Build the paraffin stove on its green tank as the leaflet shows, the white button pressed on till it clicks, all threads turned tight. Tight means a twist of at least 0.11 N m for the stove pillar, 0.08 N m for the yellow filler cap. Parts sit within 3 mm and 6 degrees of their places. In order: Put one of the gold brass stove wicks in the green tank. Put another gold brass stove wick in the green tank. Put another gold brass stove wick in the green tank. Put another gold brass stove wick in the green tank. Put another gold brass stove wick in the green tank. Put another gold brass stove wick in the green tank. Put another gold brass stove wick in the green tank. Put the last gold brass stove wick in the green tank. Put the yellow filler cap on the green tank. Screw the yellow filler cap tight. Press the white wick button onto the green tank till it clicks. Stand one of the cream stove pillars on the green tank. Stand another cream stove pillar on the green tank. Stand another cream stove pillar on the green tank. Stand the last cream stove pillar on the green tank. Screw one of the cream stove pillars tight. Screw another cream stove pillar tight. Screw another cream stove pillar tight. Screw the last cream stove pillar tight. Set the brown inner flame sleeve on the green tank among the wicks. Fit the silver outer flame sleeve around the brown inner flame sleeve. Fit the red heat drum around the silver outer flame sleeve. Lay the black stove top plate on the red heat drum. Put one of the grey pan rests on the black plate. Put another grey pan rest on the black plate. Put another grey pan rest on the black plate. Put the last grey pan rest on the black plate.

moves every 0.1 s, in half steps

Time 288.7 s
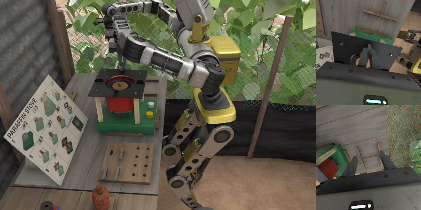C537 R436680617500600500508500600064e496632656 L455675562500600501600501493009e477619492

L500516500
L500508500
hold
hold
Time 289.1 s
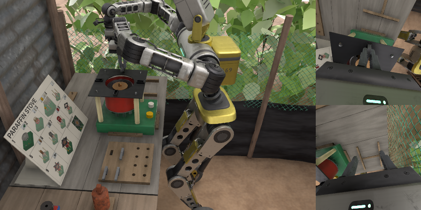C537 R436680617500600500508500600064e496632656 L455677562500600501600500493009e476620492

L500502500500502500513
hold
L500502500500500500500
hold
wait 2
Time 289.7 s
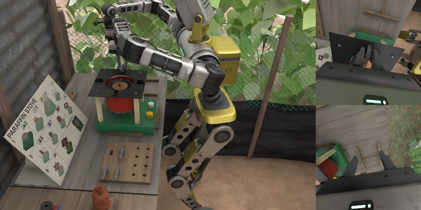C537 R436680617500600500508500600064e496632656 L455678562500600501600500492022e476620492

L500482500e506486499
L500466496e508476498
L501464479
L503470457
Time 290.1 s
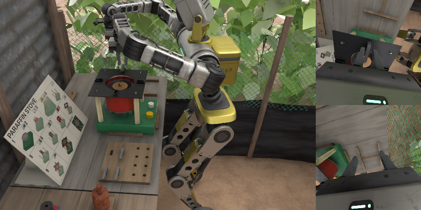C537 R436680617500600500508500600064e496632656 L455672560500600501600501492022e477616491

L502476428
L504484406
L505494393
L506500391
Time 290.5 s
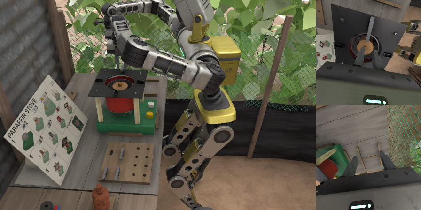C537 R436680617500600500508500600064e496632656 L456669541499600501600501492022e479614472

L505504393
L505506393498498499500
L505510393
L505512393498500499503e542510413
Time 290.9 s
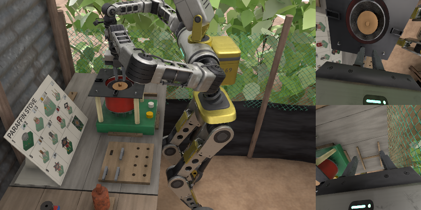C537 R436680617500600500508500600064e496632656 L457670521499600501600501493022e484616451

L504520394
L503528399
L505542404
L504554409
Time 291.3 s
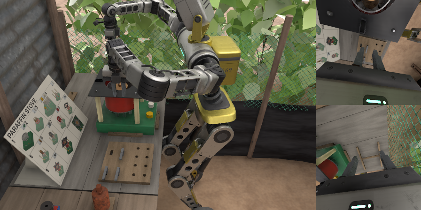C537 R436680617500600500508500600064e496632656 L458676496500600501600500493025e495622433

L504568418
L502578428
L502588443e528536470
L502596454
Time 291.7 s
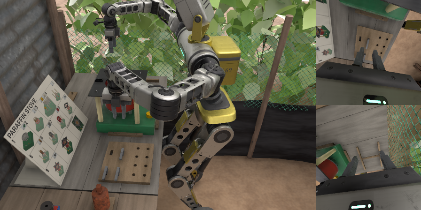C537 R436680617500600500508500600064e496632656 L458693480500600501600500493025e503631423

L501600468
L499602478
L498598487
L500588493
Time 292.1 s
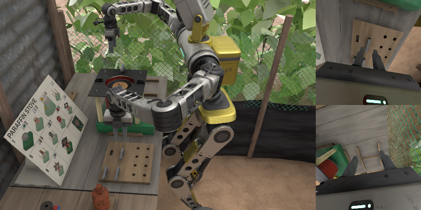C537 R436680617500600500508500600064e496632656 L458713475500600500600500493025e503640422

L501568498
L500546500e491516506
L500522500e491500506
L500506500e495496504
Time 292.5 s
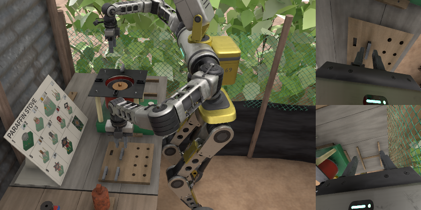C537 R436680617500600500508500600064e496632656 L459726474500600500600500493025e501644423

hold
hold
hold
L500520500
L502538501
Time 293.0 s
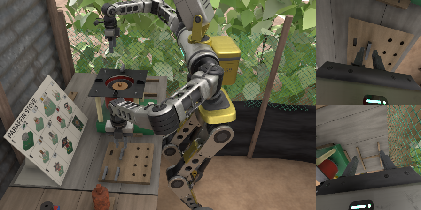C537 R436680617500600500508500600064e496632656 L458727474500600500600500493025e501644423

L502544501
L501536503
L501520503
L500506500
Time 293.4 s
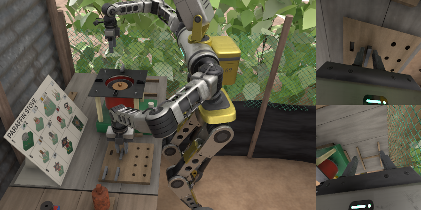C537 R436680617500600500508500600064e496632656 L459735475500600500600500493025e500648424

hold
L501500498500498500481
hold
L500500500
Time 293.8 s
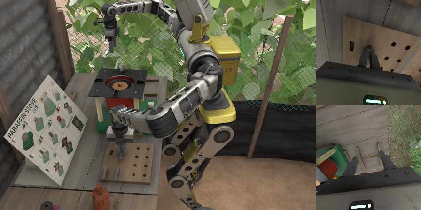C537 R436680617500600500508500600064e496632656 L459735474500600500600500494009e500648424

hold
hold
L500500500500500500504
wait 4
L500476500
L500448500
L499418502
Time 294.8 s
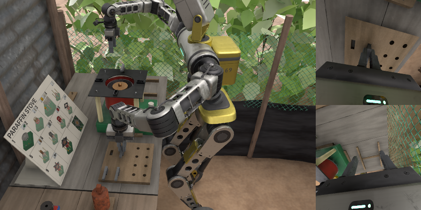C537 R436680617500600500508500600064e496632656 L459730474500600500600500494009e501646423

L499400506498498499500
L496392507498494499500
L494392513501492498500
L490394520501488498500e499450506
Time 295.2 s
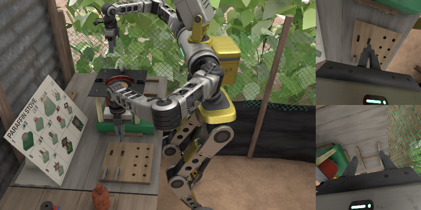C537 R436680617500600500508500600064e496632656 L458707476500600500600500497009e503637422

L489396526500482500500
L484400534500476500500
L480406544500470500500
L476420551500466500500
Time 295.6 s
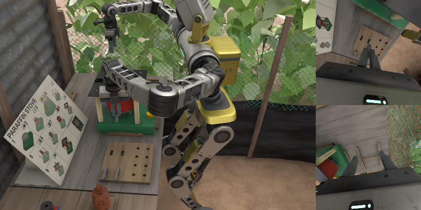C537 R436680617500600500508500600064e496633656 L455685484500600500599500515009e499627427

L475436553500464500500
L474450554500462500500
L474462554500462500500
L474472554500462500500e469472551
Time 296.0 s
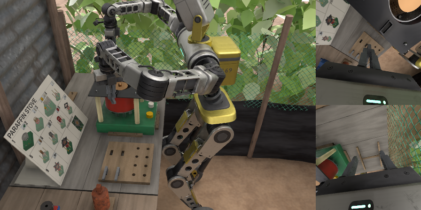C537 R436680617500600500508500600064e496633656 L449674495500600500591500542009e492620437

L474480554500464500500
L474486554500464500500
L476490554500462500500
L475492553500462500500
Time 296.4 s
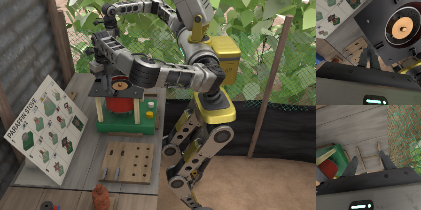C537 R436680617500600500508500600064e496632656 L444670507501600500576499566009e486616449

L474494554502462501500
L474496554502464501500
L474496554499464502500
L475496555499462502500
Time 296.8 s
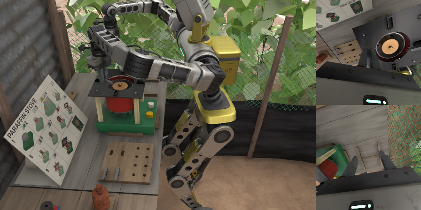C537 R436680617500600500508500600064e496632656 L438669519500600500554500584009e481615461

L475496555500462500500
L475498553500464500500
L475500553500464500500
L475504553502462501500
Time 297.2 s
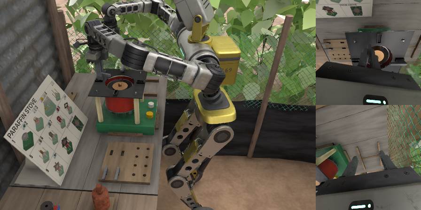C537 R436680617500600500508500600064e496632656 L433669531501600500529500596009e478615475

L476508551502464501500
L483512539500474500500
L491516523500486500500
L495510509499494502500
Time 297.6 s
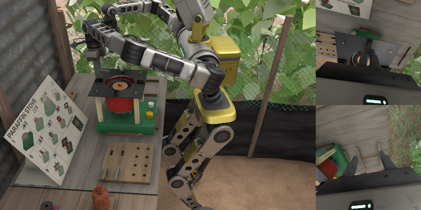C537 R436680617500600500508500600064e496632656 L429671539501600500510500600009e476618485

hold
L500500500500500500500
hold
hold
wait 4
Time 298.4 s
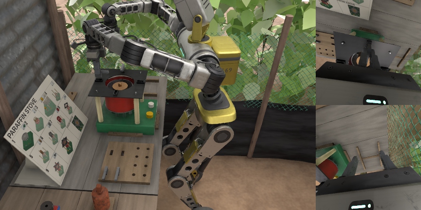C537 R436680617500600500508500600064e496632656 L429672540500600500508500600009e476618485

L500508500
L500516500499498502500
L500520500
L500518500
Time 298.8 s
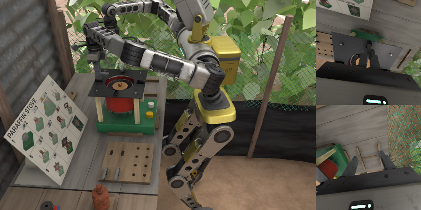C537 R436680617500600500508500600064e496632656 L429675540499600500507500600009e476619485

L500516500
L500512500
L500506500
hold
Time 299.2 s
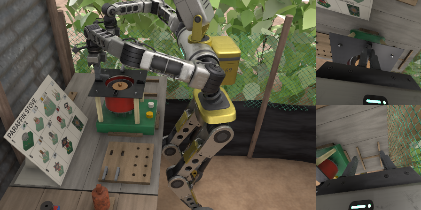C537 R436680617500600500508500600064e496632656 L429678540499600500507500600009e475620485

hold
L500500500500500500513
hold
hold
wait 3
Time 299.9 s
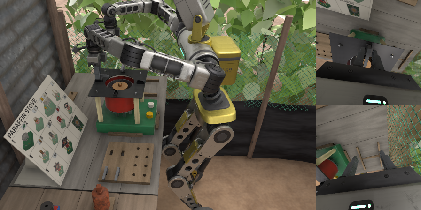C537 R436680617500600500508500600064e496632656 L429678540499600500507500600022e475620485

L501478498
L502456497
L502440489500506500500
L504438479500512500500
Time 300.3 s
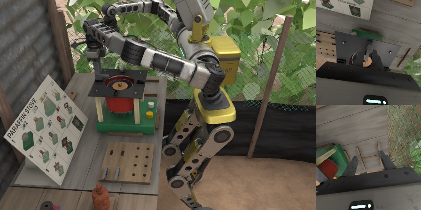C537 R436680617500600500508500600064e496632656 L429672539499600500508500600022e477617484

L508452460500520500500
L513474445500528500500e512478446
L511498432500532500500
L512516427500536500500
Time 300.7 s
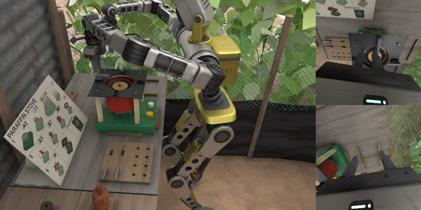C537 R436680617500600500508500600064e496633656 L431663527499600500528500596022e479613473

L513530426498538499500
L514538424498536499500
L514544424498536499500
L514550424501538498500
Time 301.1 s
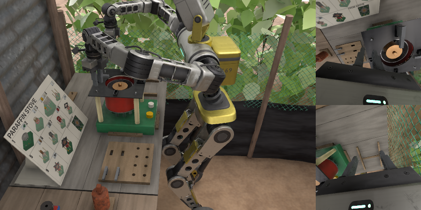C537 R436680617500600500508500600064e496633656 L434671511499600499553501585022e482616457

L511554425501538498500
L512558423498536499503
L513558426500536500500
L513560426500536500500
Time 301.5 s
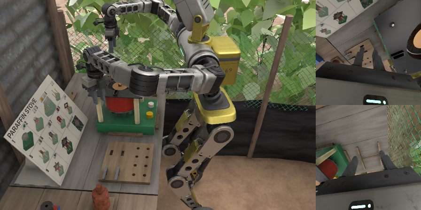C537 R436680617500600500508500600064e496633656 L436683495500600500575500566025e487624442

L514562424500538500500e530528448
L514562424498538499500
L513562426500536500500
L511564425500536500500
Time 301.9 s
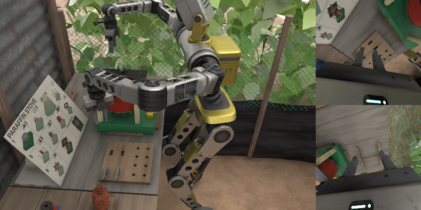C537 R436680617500600500508500600064e496632656 L439697478500600500590500543025e493631431

L512562423500538500500
L514564424498538499500
L513566426500538500500
L512568427500536500500
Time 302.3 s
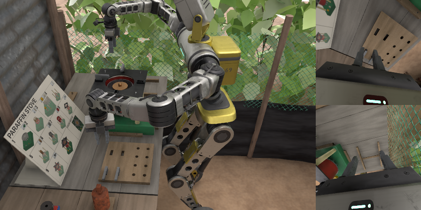C537 R436680617500600500508500600064e496632656 L442711462500600500599500516025e501638424

L512566430500534500500
L510560438500530500500
L506548459500520500500
L504534479499512502500e502504497
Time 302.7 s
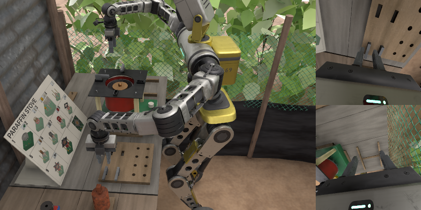C537 R436680616500600500508500600064e496632656 L444724449500600501600500495025e505644420

L501518491e499500502
hold
hold
hold
hold
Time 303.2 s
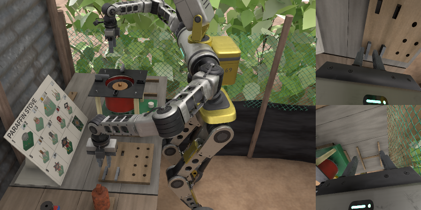C537 R436680617500600500508500600064e496632656 L444726448500600500600500493025e505644420

L502518501
L502538501
L502542501499500497500
L499534502
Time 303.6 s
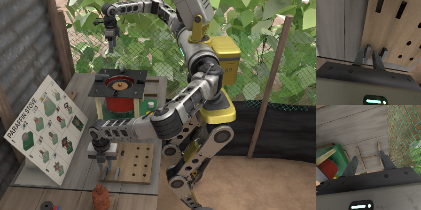C537 R436680617500600500508500600064e496632656 L444733448501600500600499493025e504646421

L500520500
hold
L500500500
L499500502500500500481
hold
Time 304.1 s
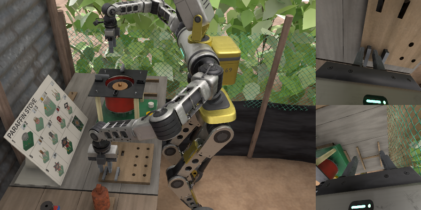C537 R436680617500600500508500600064e496632656 L444735448501600500600499493025e503648422

L500500500
hold
hold
hold
L500476500
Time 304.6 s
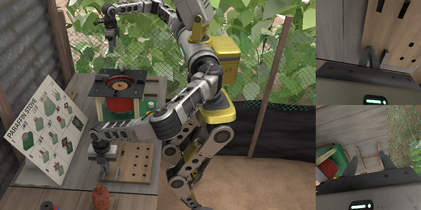C537 R436680617500600500508500600064e496632656 L444735448501600500600499493009e503648422

L502450501
L501426506500502500500
L504412512500506500500
L509404527500514500500
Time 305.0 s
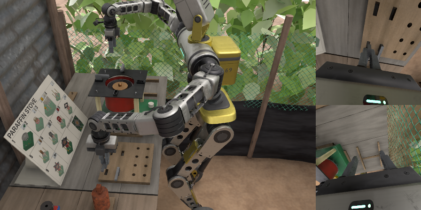C537 R436680617500600500508500600064e496632656 L445721449501600500600499491009e506642420

L515406540500520500500e509460496
L520412552500526500500e504462500
L523418561500532500500e500464504
L526426568501536498500
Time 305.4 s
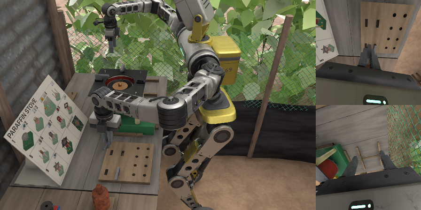C537 R436680617500600500508500600064e496632656 L449701460500600500596500472009e507634419

L527434571501536498500
L526442572500536500500
L526448572500536500500
L527452571500538500500
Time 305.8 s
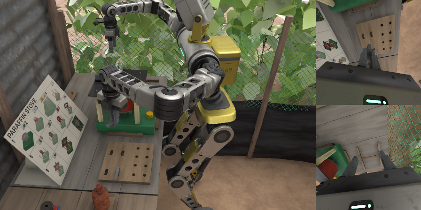C537 R436680617500600500508500600064e496632656 L455688476500600500585500447009e504628423

L525454570500538500500
L527458571501536498500e474470531
L526462572501536498500
L526464572500536500500
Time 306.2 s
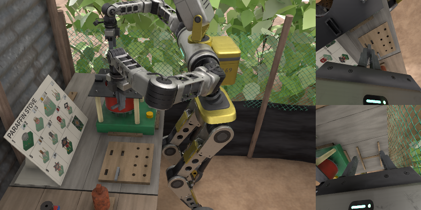C537 R436680617500600500508500600064e496633656 L461679491500600500566500425009e498622429

L527464571500536500500
L527466571500536500500
L526466572502536501500
L526468572503536499500e472476549
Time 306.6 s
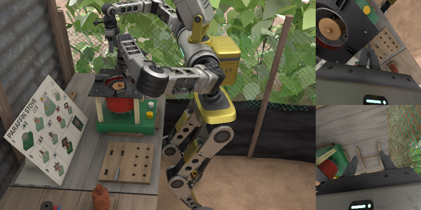C537 R436680617500600500508500600064e496632656 L467671506500600500544500410009e492617439

L525472570501536498500e474474554
L527476571500538500500
L526478572500538500500
L524486571500536500500
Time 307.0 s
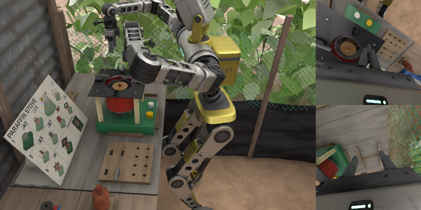C537 R436680617500600500508500600064e496632656 L473666522500600500517500401009e486613451

L526494568500534500500
L523510559500530500500
L516524543502522501500
L509532524502512501500
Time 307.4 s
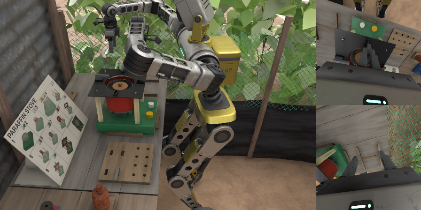C537 R436680617500600500508500600064e496632656 L477668535500600500495500400009e481613462

L504532509
L502520501501502498500
hold
L500500500500500500500
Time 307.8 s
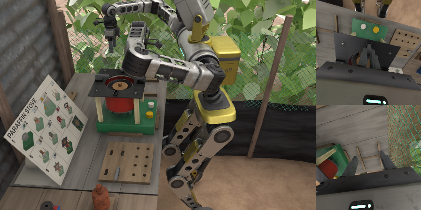C537 R436680617500600500508500600064e496632656 L478672536500600500492500400009e480615463

hold
hold
hold
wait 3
L498508499
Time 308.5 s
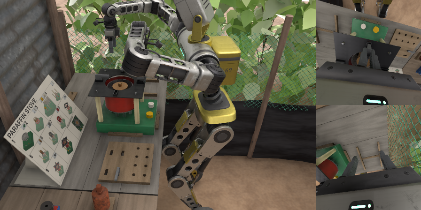C537 R436680617500600500508500600064e496632656 L478672536500600500492500400009e480615464

L497516501e499502502
L498518499500498500500e499502502
L500516500e498504499
L500516500e498506499
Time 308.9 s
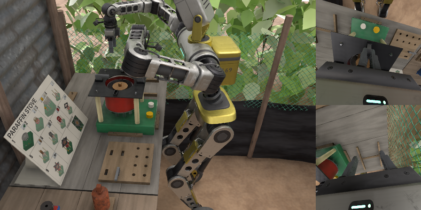C537 R436680617500600500508500600064e496632656 L478676536500600500493500400009e479616464

L500514500
L500508500
hold
hold
hold
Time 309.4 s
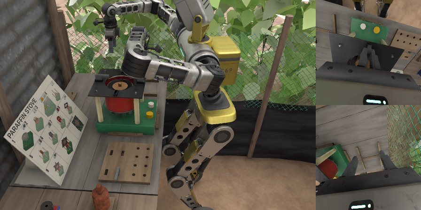C537 R436680617500600500508500600064e496633656 L478678536500600500493500400009e479617464

L500500500500500500513
hold
hold
hold
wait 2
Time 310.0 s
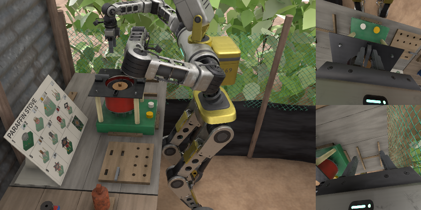C537 R436680617500600500508500600064e496633656 L478678536500600500493500400022e479617464

L500480500
L499460497
L497450486500494500500
L494452475500486500500
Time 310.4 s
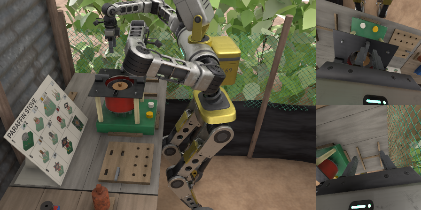C537 R436680617500600500508500600064e496633656 L477669534500600500496500400022e481614462

L489468456500478500500
L487490438500470500500
L485510430500464500500
L484522427500462500500e530508436
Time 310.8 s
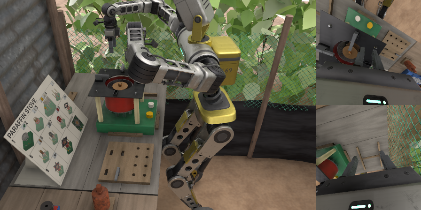C537 R436680617500600500508500600064e496633656 L474668521500600501519500402022e485614451

L484530427500464500500
L484534427500464500500
L481540427500462500500
L481544427500462500500
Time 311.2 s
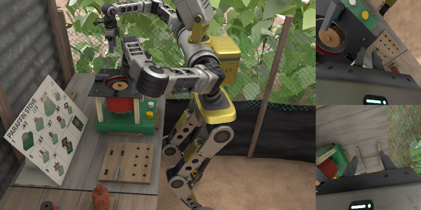C537 R436680617500600500508500600064e496632656 L470676505500600501546501411022e492618437

L484546427498464499500
L484548427498464499503
L483550428500464500500e538526458
L483550428499462502500
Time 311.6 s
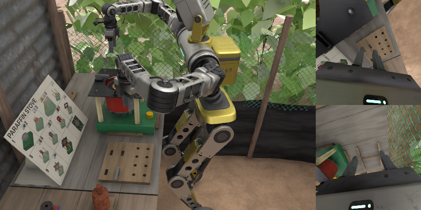C537 R436680617500600500508500600064e496632656 L466687489500600501569500427025e500625427

L484550427499462502500
L484552427500464500500
L482554426500464500500
L481554427500464500500
